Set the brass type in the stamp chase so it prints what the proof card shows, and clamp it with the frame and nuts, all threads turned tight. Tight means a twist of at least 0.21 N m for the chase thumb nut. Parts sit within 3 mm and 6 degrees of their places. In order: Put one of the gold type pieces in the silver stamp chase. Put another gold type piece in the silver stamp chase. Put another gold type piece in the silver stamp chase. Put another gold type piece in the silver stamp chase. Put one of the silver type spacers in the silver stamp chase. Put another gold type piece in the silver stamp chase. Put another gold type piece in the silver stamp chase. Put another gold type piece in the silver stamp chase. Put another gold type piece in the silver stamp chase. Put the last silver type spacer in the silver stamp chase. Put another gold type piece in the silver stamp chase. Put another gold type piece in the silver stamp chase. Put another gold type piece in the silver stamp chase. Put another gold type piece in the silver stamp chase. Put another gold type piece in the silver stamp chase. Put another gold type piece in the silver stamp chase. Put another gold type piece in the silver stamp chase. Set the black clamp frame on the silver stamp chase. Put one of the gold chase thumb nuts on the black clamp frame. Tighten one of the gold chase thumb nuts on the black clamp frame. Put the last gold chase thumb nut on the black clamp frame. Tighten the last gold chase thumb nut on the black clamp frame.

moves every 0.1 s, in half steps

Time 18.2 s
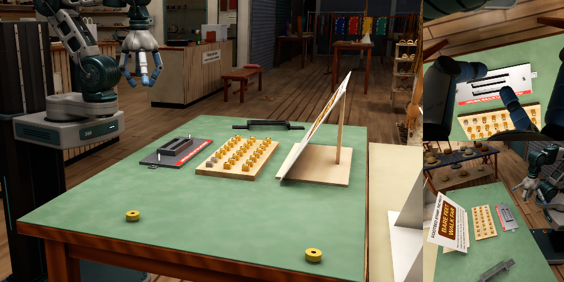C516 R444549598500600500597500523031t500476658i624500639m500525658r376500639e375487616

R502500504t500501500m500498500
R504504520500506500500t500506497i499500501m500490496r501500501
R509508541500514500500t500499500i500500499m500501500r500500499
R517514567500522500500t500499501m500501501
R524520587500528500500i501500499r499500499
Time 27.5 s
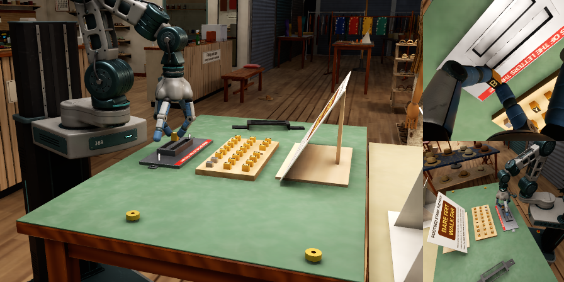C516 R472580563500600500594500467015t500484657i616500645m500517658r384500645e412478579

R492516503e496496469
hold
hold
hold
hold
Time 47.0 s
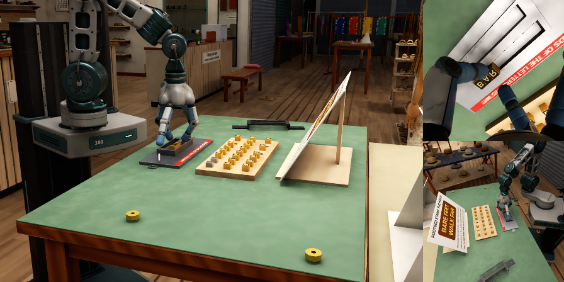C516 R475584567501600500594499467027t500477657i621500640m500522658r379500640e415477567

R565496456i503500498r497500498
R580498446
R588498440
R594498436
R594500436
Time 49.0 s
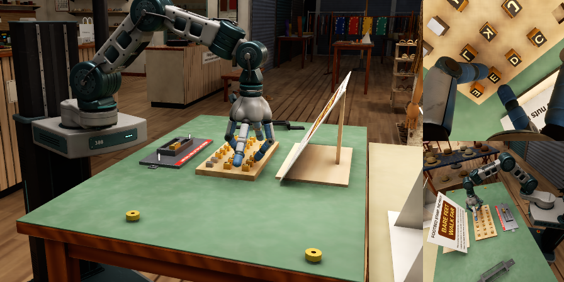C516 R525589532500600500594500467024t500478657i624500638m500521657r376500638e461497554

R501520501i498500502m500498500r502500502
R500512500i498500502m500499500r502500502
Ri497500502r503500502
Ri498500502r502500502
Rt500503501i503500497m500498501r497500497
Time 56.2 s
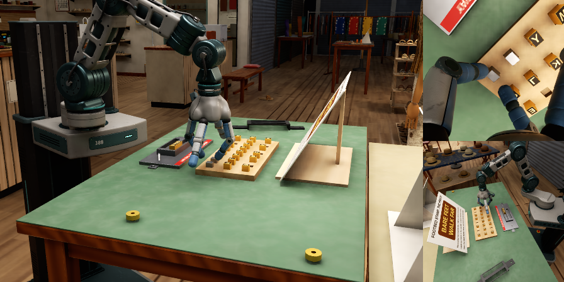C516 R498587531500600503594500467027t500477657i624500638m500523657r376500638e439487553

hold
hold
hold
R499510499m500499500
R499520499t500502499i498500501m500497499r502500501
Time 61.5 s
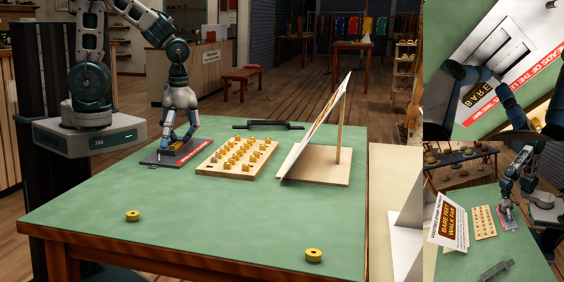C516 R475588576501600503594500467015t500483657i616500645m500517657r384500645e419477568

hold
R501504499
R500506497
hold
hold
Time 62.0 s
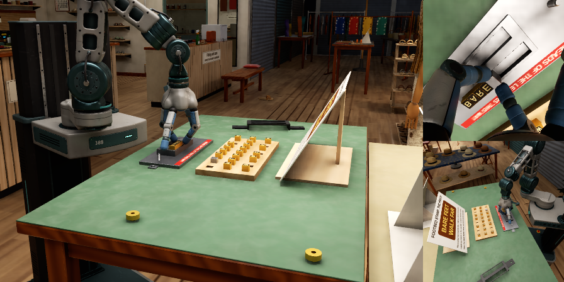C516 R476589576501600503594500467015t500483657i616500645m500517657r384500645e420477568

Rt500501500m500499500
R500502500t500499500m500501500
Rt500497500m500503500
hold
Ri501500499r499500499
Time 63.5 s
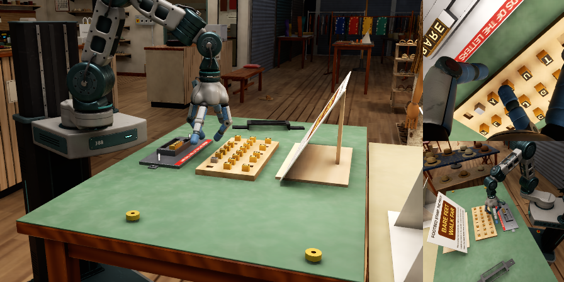C516 R500583563499600502594501467027t500477657i624500638m500523657r376500638e436481567

R565502470
R542514481496500499500
R522522488
R510516495
hold
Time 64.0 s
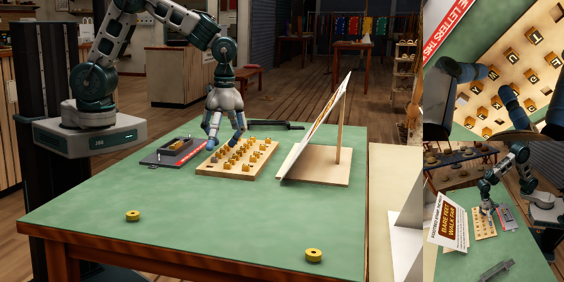C516 R508586559500600500594500467027t500477657i624500638m500523657r376500638e446485566

hold
hold
R500502500
R500508500t500501500i499500501m500497499r501500501
R499516499i496500503r504500503
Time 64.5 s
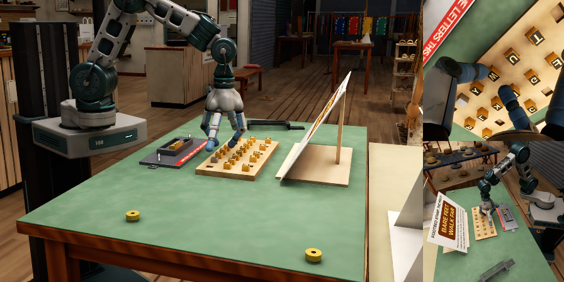C516 R508587560500600500594500467025t500478657i624500638m500522657r376500638e446485566

R499522499i499500501r501500501
R500522500i497500502m500498499r503500502
R500516500t500501500i502500499m500499500r498500499
R499508501i498500501m500499500r502500501
Ri497500502r503500502
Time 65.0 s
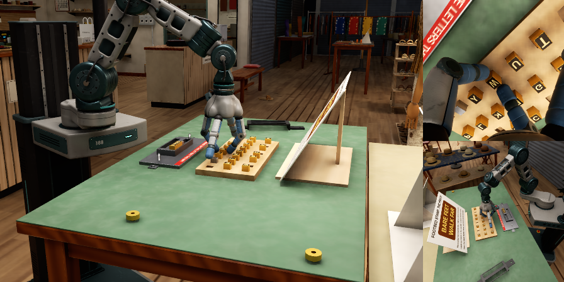C516 R508591560500600500594500467022t500479657i621500640m500520656r379500640e448486566

R500500500i502500498m500501501r498500498
Rt500504500m500497501
hold
Rt500504500m500496500
Rt500504500m500495500
Rt500501500m500498499
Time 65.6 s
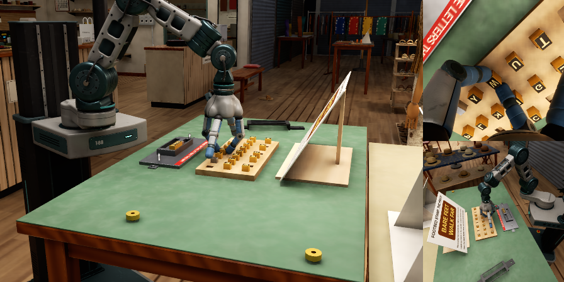C516 R508591560500600500594500467015t500483658i624500638m500517658r376500638e448486566

Rt500501499i497500503m500497498r503500503
R500492500i496500504r504500504
R500478500t500503499i495500505m500495498r505500505
R497462500m500496499
R494454500i499500501r501500501
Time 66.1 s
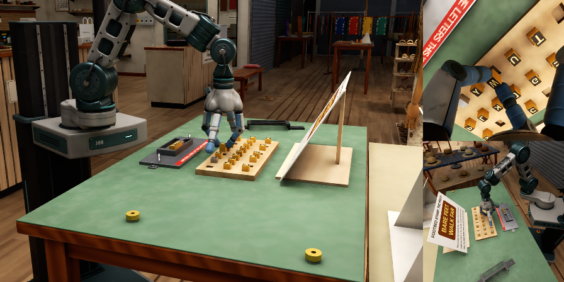C516 R508586560500600500594500467015t500483658i619500643m500517658r381500643e446485566

R480458504
R461468507
R440480510
R423490513
R412496517
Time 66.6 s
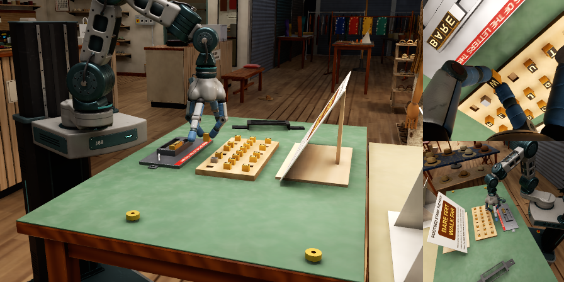C516 R493580562501600500594499467015t500483658i619500643m500517658r381500643e432480567

R405496518501500501500
R403496517
R403496517
R413498515
R428500513
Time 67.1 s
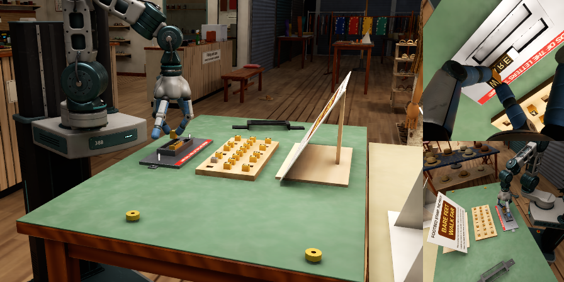C516 R469579567501600500594499467015t500483658i619500643m500517658r381500642e409477566

R451508509e461498489
R473518505e488498489
R487520502e503498494
R496510502
hold
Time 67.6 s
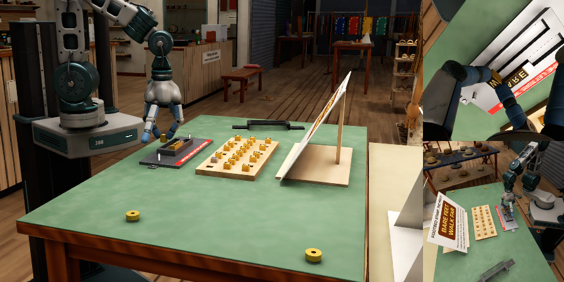C516 R464582568500600500594500467015t500483658i619500643m500517658r381500642e404477565

hold
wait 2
R500500500
R500506500
R501518499
R501524499
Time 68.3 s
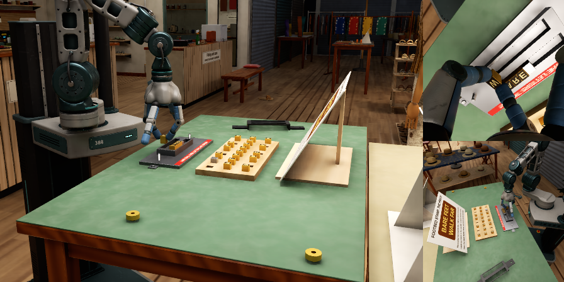C516 R464584568500600500594500467015t500483658i619500643m500517658r381500642e405477565

R500522500
R499514499
R498506496
R497502494
hold
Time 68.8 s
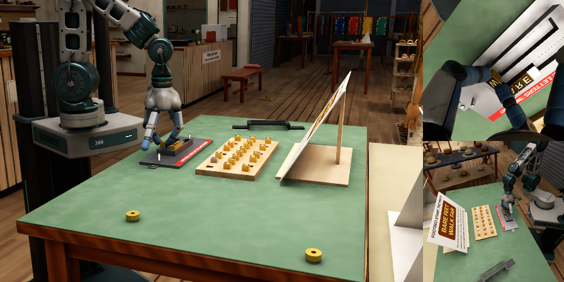C516 R464587567500600500594500467015t500483658i619500643m500517658r381500642e407477565

hold
hold
Rt500501499m500498499
Rt500501500m500501500
Rt500498500m500502500
Rt500497500m500504500
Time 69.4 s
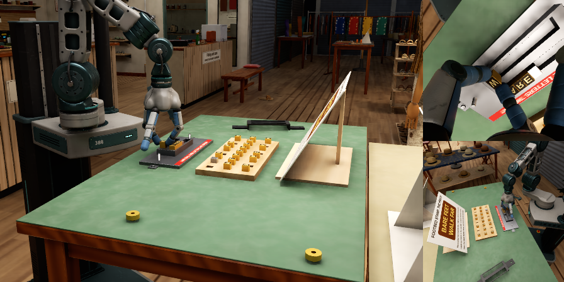C516 R463587567500600500594500467016t500482658i619500643m500517658r381500642e407477565

Rm500503500
hold
R503490500t500496500i502500498m500507501r498500498
R506474500t500497500i503500497r497500497
R518470501i504500497r496500497
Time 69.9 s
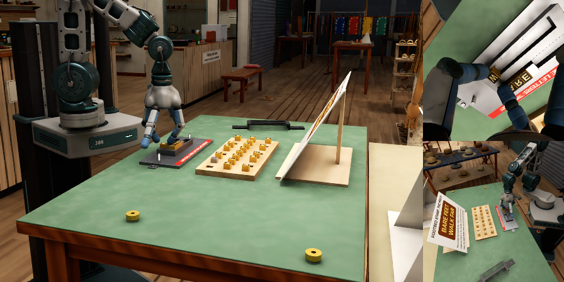C516 R464586567500600500594500467024t500478658i620500642m500521658r380500642e406477565

R538478503i503500497m500501500r497500497
R565490503
R588498505i501500499r499500499e578512501
R602502504
R606502505
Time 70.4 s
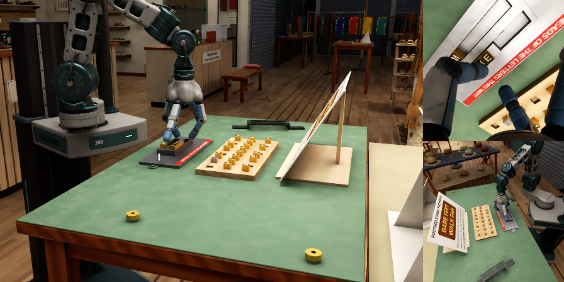C516 R482582567499600500594501467028t500477658i624500638m500524658r376500638e421479565

R614502506
R614502506
R609502505
R611502507
R612502505
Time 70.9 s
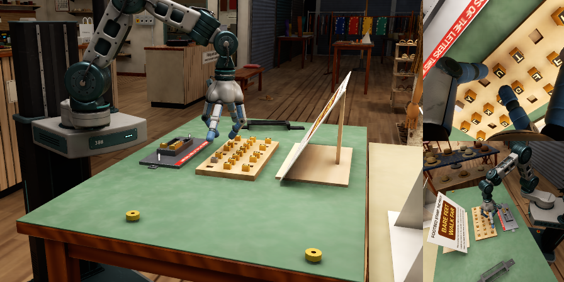C516 R511583569499600501594501467028t500477658i624500638m500524658r376500638e447487568

R612502505
R602502504
R587502506
R562508503
R538520503
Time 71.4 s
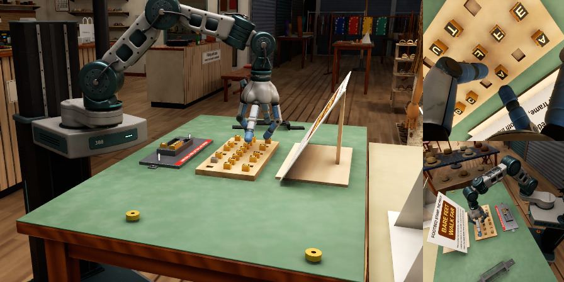C516 R536584570499600500594501467028t500477658i624500638m500524658r376500638e467497571

R518522501
hold
hold
hold
R500512500t500503499m500496498
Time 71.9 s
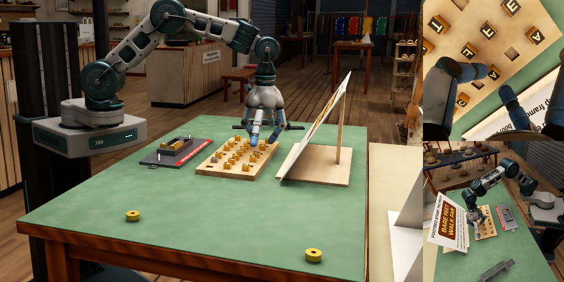C516 R538586570500600500594500467028t500477658i624500638m500524658r376500638e470499572

R499522501i498500502r502500502
R499524501t500502499i499500500r501500500
R500518500i498500501r502500501
R500510500i498500502m500499500r502500502
R500504500i497500503r503500503
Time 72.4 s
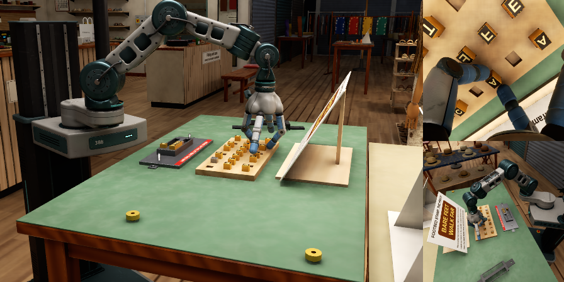C516 R538591570500600500594500467022t500480657i622500640m500520656r378500640e471500572

Ri495500504r505500504
Rt500503501i503500497m500498501r497500497
Rr496500496
Rt500503501m500497501
Rt500505500m500496500
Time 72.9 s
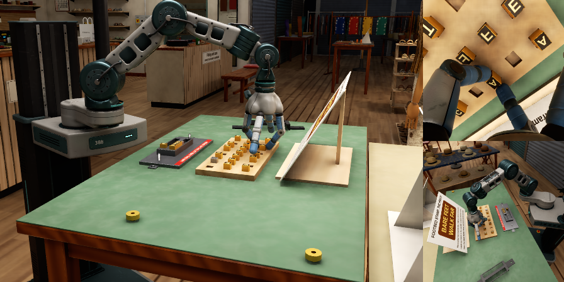C516 R538591570500600500594500467018t500482658i623500639m500519657r377500639e471500572

Rt500505500m500496500
Rt500502499m500498499
Ri497500503m500497498r503500503
Ri496500504
R499492499i495500505r504500504
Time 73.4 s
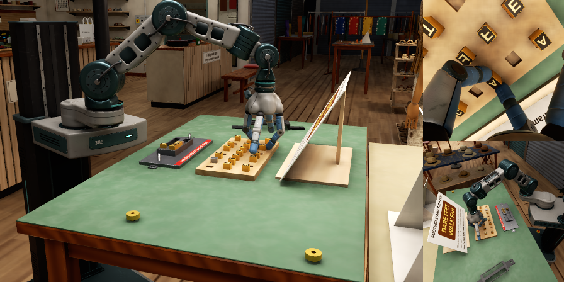C516 R538591570500600500594500467015t500483658i622500640m500517657r378500640e471500572

R499476499r505500504
R496460499i499500501
R492450500
R475456501t500502499r502500502
R450472501
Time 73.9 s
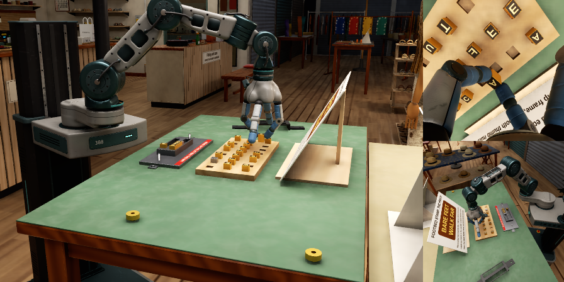C516 R536582570500600500594500467015t500483658i619500642m500517657r383500644e466496572

R428486499
R411492500500500500500r499500499
R400496500r497500497
R394498500
R392498502
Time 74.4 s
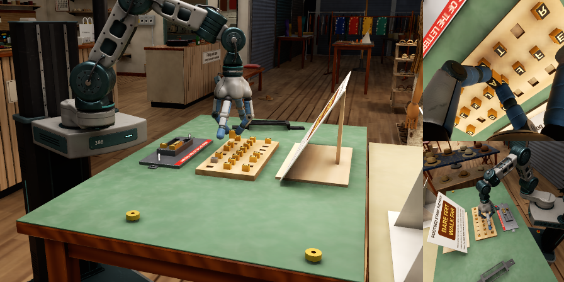C516 R512580570501600500594499467015t500483657i619500642m500517657r382500643e446485569

R392498502r503500502
R394498500
R394498500
R394496500
R394496500
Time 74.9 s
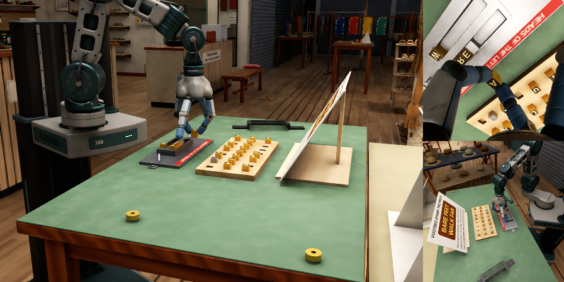C516 R487580571501600500594499467015t500483657i619500642m500517657r384500645e421478567

R405498500
R421500501
R445508501
R467520500
R484520499
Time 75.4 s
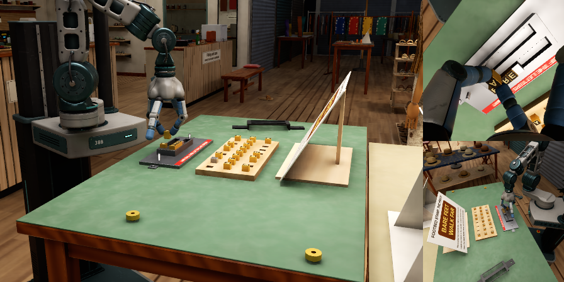C516 R466581571501600500594499467015t500483657i619500642m500517657r384500645e405477565

R494510500
hold
hold
hold
hold
R500512500
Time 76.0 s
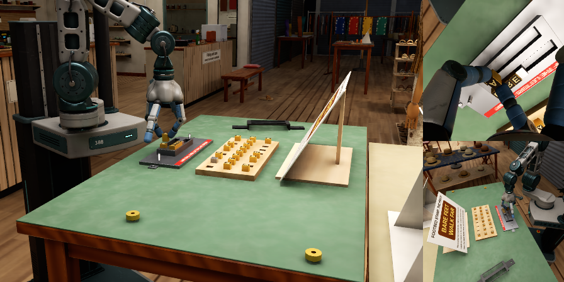C516 R465583571500600500594500467015t500483657i619500642m500517657r384500645e405477565

R500522500
R500524500
R500518500
R500510497
R500504494
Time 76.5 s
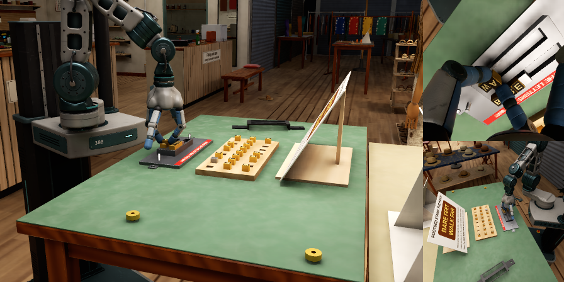C516 R465588571500600500594500467015t500483657i619500642m500517657r384500645e409477565

R498500496
hold
hold
Rm500498499
Rt500501500m500499500
Rt500499500m500501500
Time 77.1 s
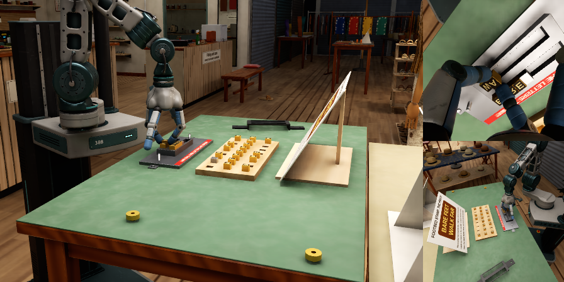C516 R465588570500600500594500467016t500483658i619500642m500517657r384500645e409477565

Rt500498500m500502500
hold
Rm500502500
R501498499t500496500m500505500
R501484499m500506501
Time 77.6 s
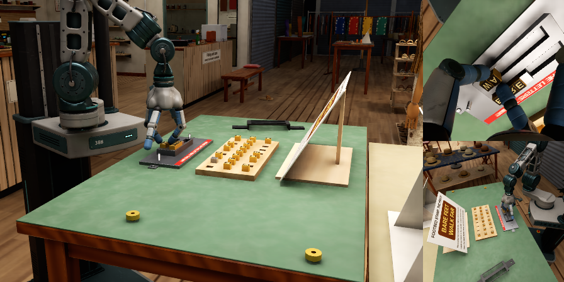C516 R465587570500600500594500467021t500479658i619500642m500519656r384500645e409477565

R507470495m500507501
R519472485i501500499m500503501r498500498
R538484473i503500497r495500496
R558496461i504500497m500499500r493500495
R573500450r495500496
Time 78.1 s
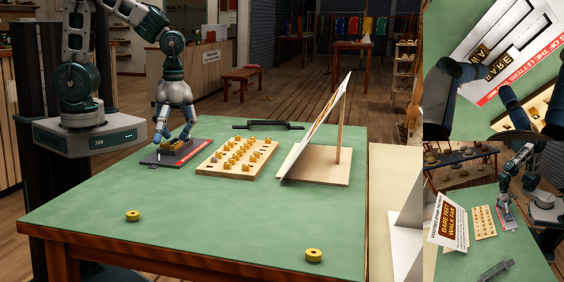C516 R474582564500600500594500467027t500477658i622500640m500523657r379500641e412477565

R582500443i502500498r496500497e570518486
R588500440i501500499
R588502440
R589502441
R588502440
